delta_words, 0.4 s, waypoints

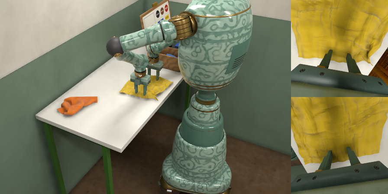R 48 1054 1734, 0 100 -1, -90 0 44, 45. L -32 1054 1566, 0 100 1, 90 1 -44, 45. Base. Camera 1075, 0 57 82, 100 0 0

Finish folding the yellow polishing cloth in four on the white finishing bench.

R down 8 near 1 L down 7 B500500500
